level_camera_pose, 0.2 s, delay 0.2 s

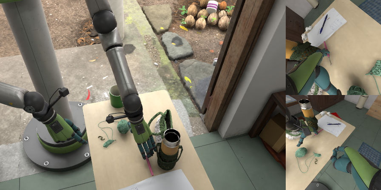R -238 852 572, 18 86 48, 55 32 -77, 0, tips 33 78 94, 29 110 121, 6 40 64, -10 38 59, -22 37 55. L 10 972 609, -4 95 31, -45 -29 84, 96, tips 15 36 106, 21 -130 107, 4 -130 109, -12 -131 104, -31 -125 83. Camera 1002, 3 74 67, 100 -4 0
R441713393518586548555532423000t500500500i500500500m500500500r500500500l500500500 L502743402496595531455471584096t500500500i500500500m500500500r500500500l500500500

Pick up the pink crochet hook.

Rt500500501i500499500 L503742403495594533455469584096t499500501i500499500m500496499
